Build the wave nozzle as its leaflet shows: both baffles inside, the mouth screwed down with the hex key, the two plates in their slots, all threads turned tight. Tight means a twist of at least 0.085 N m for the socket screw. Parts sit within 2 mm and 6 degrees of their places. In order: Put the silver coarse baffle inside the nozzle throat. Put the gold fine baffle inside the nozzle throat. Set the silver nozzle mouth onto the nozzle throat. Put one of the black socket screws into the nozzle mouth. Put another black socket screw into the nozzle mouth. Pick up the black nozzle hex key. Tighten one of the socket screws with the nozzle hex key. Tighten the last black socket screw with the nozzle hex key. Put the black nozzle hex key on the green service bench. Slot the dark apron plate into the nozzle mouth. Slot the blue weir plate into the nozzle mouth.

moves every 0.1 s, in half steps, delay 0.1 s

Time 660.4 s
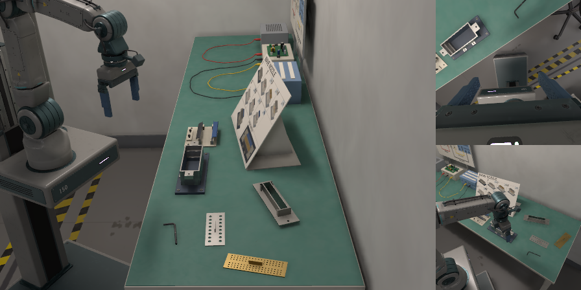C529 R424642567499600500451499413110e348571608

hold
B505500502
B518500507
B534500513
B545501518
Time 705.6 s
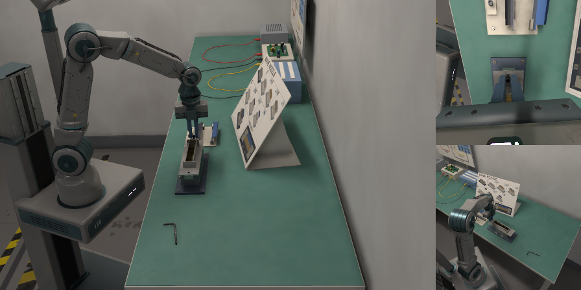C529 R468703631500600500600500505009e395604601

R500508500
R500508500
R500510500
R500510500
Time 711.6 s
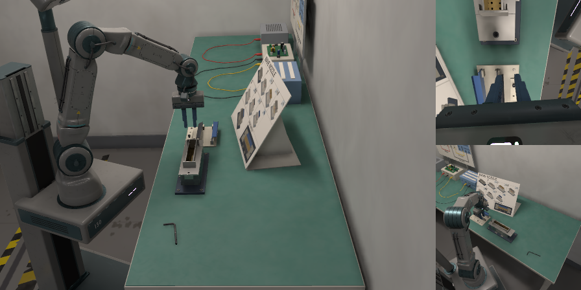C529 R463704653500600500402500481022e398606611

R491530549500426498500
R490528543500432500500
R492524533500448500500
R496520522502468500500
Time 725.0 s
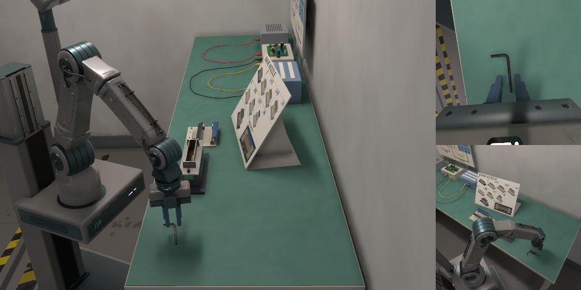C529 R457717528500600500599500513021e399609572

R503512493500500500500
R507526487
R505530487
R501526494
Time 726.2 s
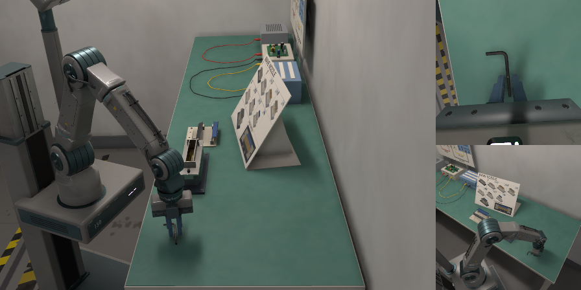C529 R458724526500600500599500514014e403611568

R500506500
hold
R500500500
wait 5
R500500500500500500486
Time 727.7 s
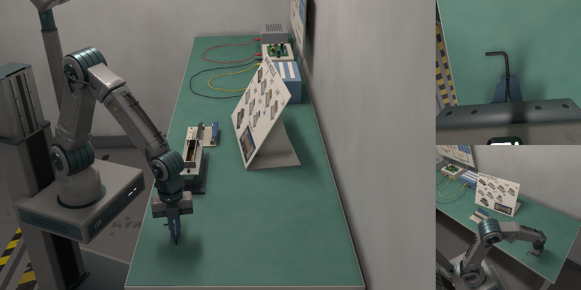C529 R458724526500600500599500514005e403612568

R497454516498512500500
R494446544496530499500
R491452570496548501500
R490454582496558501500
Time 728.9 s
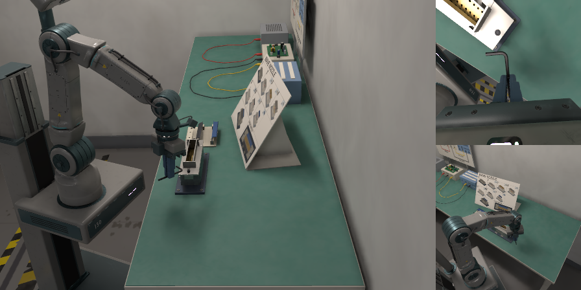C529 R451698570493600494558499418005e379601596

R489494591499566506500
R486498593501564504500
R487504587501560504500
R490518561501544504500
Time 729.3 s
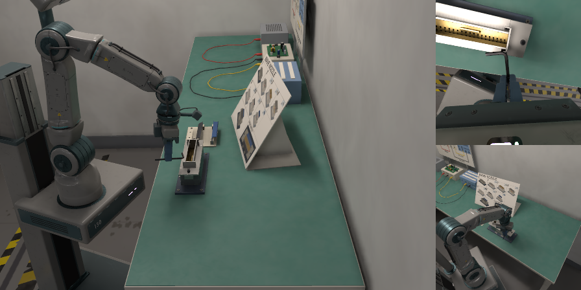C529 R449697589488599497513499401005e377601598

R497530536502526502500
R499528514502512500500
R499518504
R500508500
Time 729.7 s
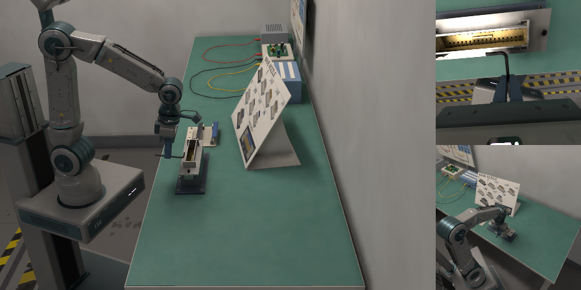C529 R448702597486599500496500400005e379601598

hold
R500500500
hold
hold
R498510498500500500508
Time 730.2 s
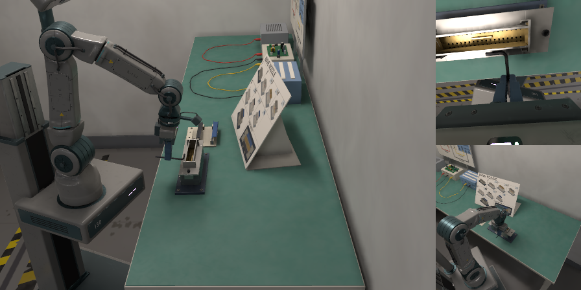C529 R448703597486599500496500400005e380601598

R498522498
R500526498500500498500
R502524498499500496500
R504522499499500494500
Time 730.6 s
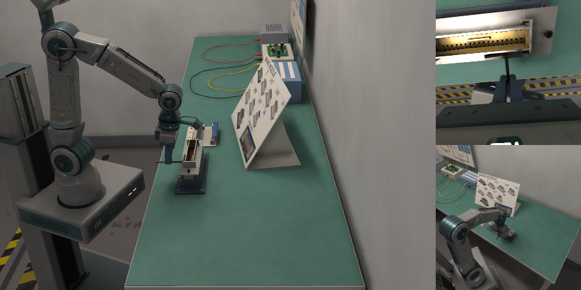C529 R448708596488599500496500400005e382601597

R510522500500500492500
R515520499500500490500
R516518499500500488500
R518514499500500488500
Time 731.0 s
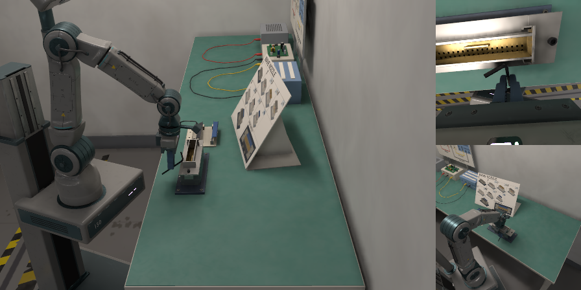C529 R450712596495600500496500400006e383601597

R520512500500500490500
R518512499499500494500
R513512498
R508510500
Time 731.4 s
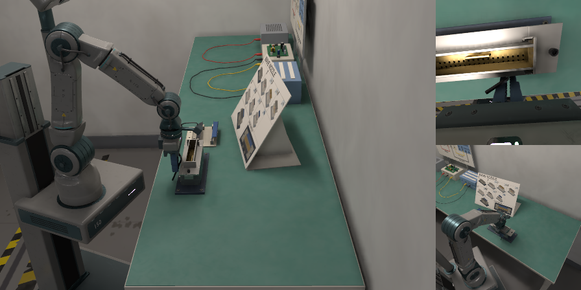C529 R454715596500600500496500400006e385602596

hold
hold
R492496498500498500490
R482486499
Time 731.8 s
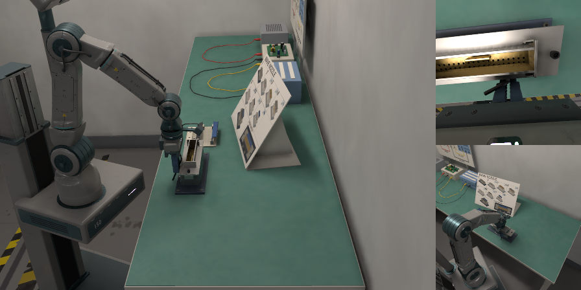C529 R453715596500600500496500400005e384602597

R480470500
R485452501
R494428501
R498408500500498500500
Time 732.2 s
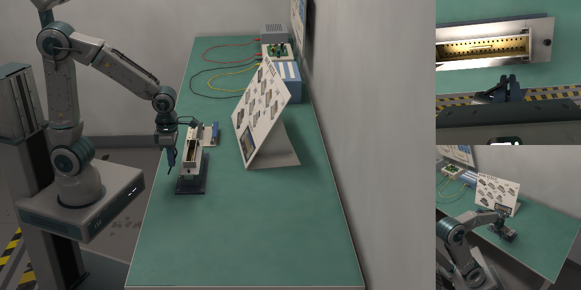C529 R450704596500600500497500400005e375601599

R507406495500482498500
R514422489501464494500
R524456482502440488500
R531484477503420484500
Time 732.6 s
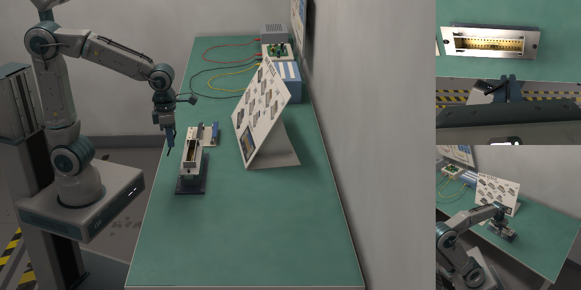C529 R453688594505600501523500403005e368601600

R535498478507410483500
R535500478509408485500
R533500478511408486500
R528500479514410489500
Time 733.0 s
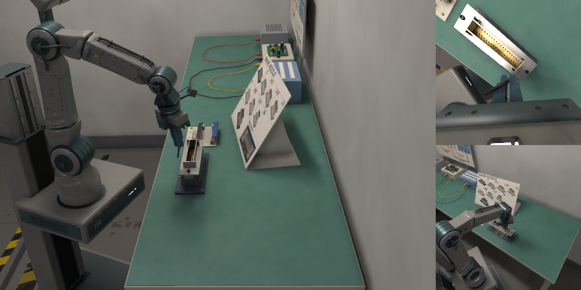C529 R461688589510598515579501439005e373601598

R527500479516410491500
R527500479518408493500
R527500479517408497500
R523500478518410501500
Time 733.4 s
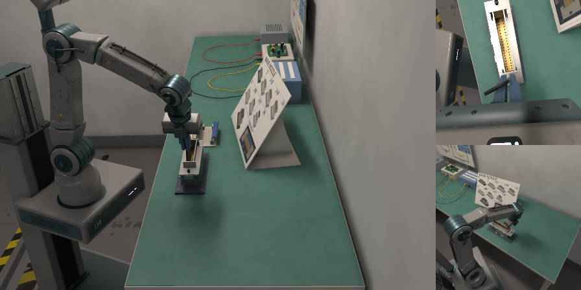C529 R466688585498595531600501503005e388603592

R521500477518412503500
R519502477515420505500
R512512482509442504500
R506520489506466503500
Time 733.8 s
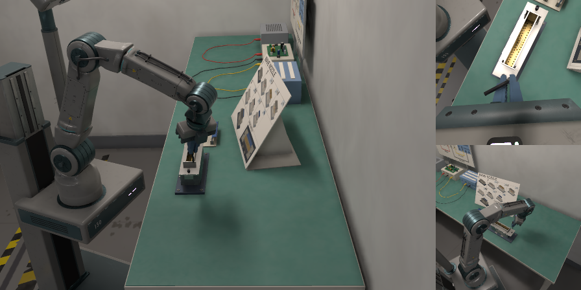C529 R470689580476591535583500556005e405608586

R501516496
R500512498500496500500
R500506500
R500504500
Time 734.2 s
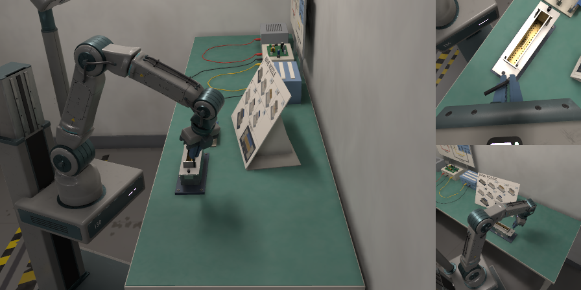C529 R470692579473590534579500562005e407609585

hold
hold
hold
R484504501500514500500
R467510500502526500500
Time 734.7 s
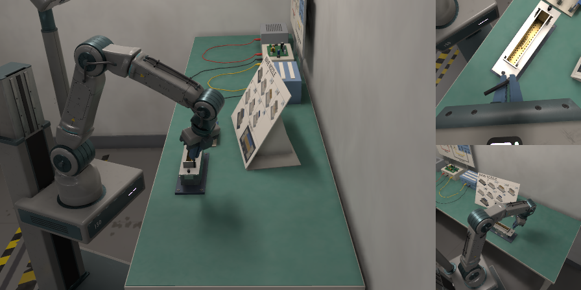C529 R470692580473590534579500561005e406608585

R474508499502524500500
R492508498500516500500
R502508500
R500506500500504500500
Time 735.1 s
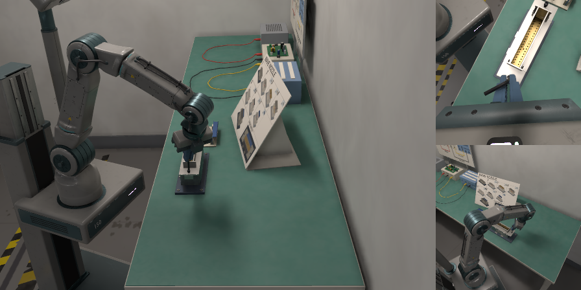C529 R466694579479590538588500548005e402607586

R500506500
R500508500
hold
hold
R500502500
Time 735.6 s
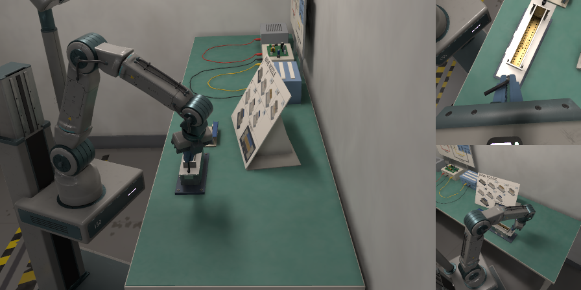C529 R466694579479590539588500547005e403607586

R500498500498502500500
R498496502498514500500
R495498503500526500500
R495500503500520500500
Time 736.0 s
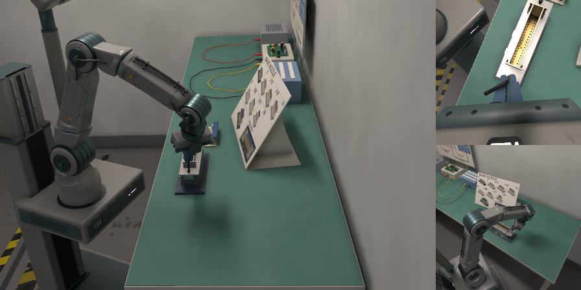C529 R465694580483590540593500538005e400606586

R500504500500508500500
R502506500
R500508500
hold
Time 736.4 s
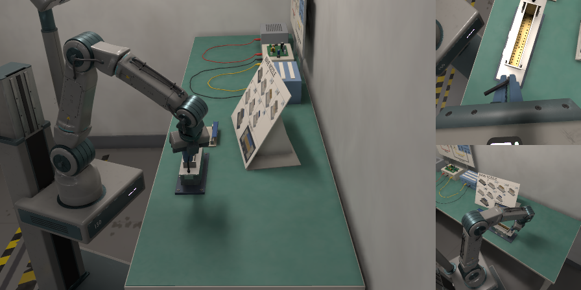C529 R465695580485590541594500534005e400606586

hold
hold
R500502500500530500500
R500502500500560500500
R500502500500572500500
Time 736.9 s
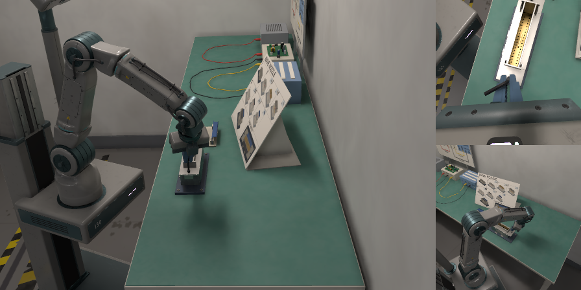C529 R465695580491590543598500520005e396605587

R500502498500572500500
R500502498500572500500
R500502498500566502500
R500502500500542502500
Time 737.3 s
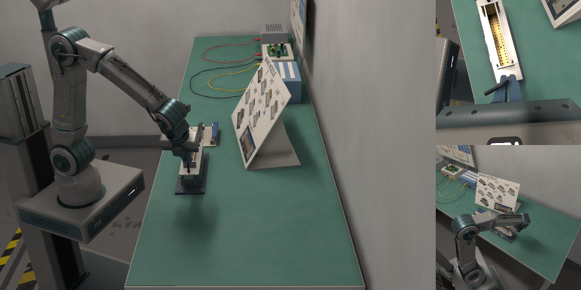C529 R465695580515590541594500466005e386602591

R500500500500516502525
hold
hold
R500498500498498500500
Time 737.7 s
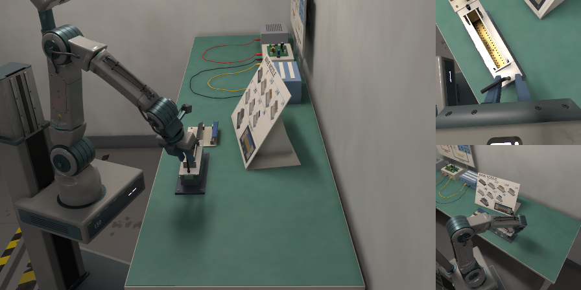C529 R465696580519590539589501454030e384602592

R500498500498496500530
R498498502496482501500
R493498503491464504500
R491496504483442505500
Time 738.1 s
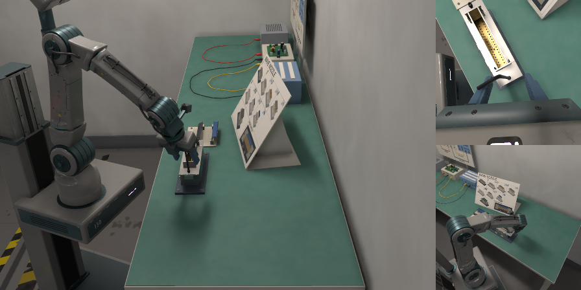C529 R465695580515591538593500463060e386602591

R489496504479424504500
R491496502475416501500
R494494501474412497500
R493492503475412493500
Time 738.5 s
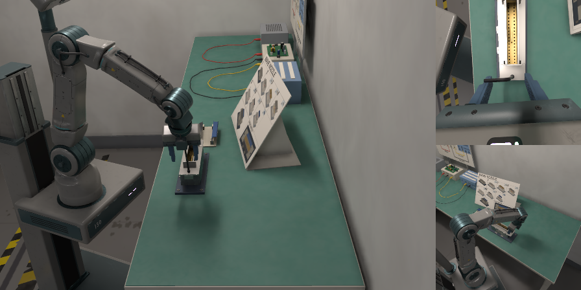C529 R463694581495597525598500520060e389603592

R496492501478412490500
R498492502480414486500
R500492502485420483500
R502494502489438486500
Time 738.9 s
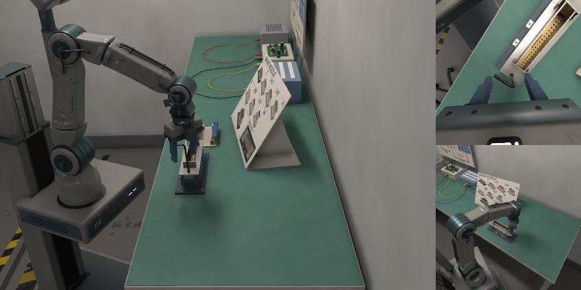C529 R462692581494600505565500576060e385602595

R502496502492458490460
R502498502497478495460
R500500500500490498461
hold
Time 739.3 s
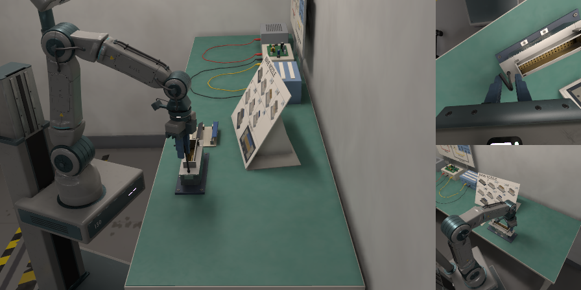C529 R463692582500600499542501591008e382601596

hold
R503502505500550500500
R506502509500600500500
R509502508500618500500
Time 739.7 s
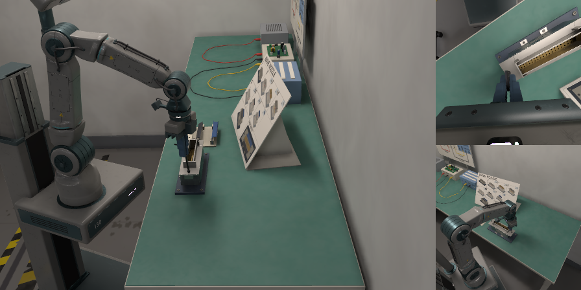C529 R463692582500600499563501578005e383601596

R511502506502618500500
R511502504502620500500
R512502502500620500500
R513502498500620500500
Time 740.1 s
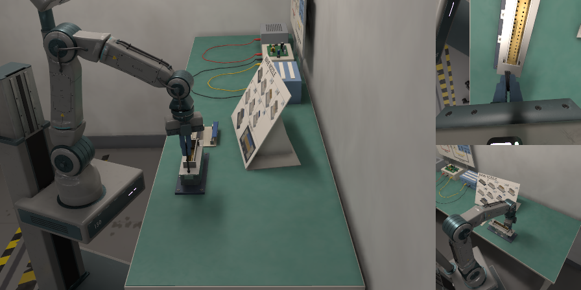C529 R465692583499600499600501500005e385602595

R511502496502618500500
R509502494500618498500
R508502491500620500500
R506502489500620500500
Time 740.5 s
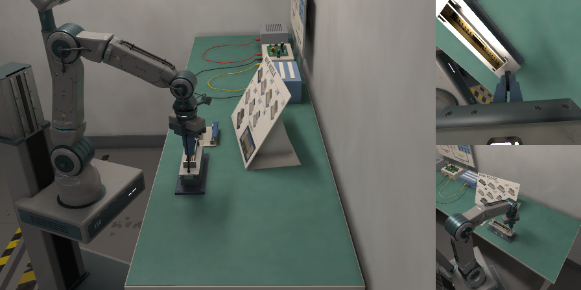C529 R468692582500600499563499422005e387602595

R504502489502618500500
R500502488500618500500
R498502487500618500500
R496502489500618500500
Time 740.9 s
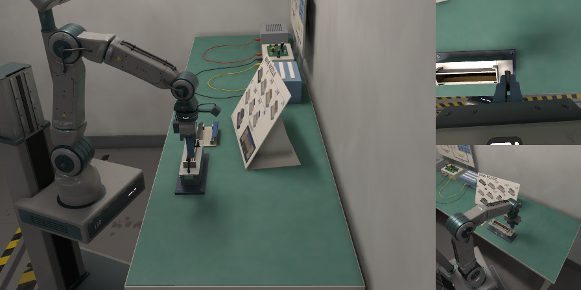C529 R468692580500600500479499402005e388602595

R494502491500618500500
R491502492500620500500
R489502494500620500500
R489502496500618500500
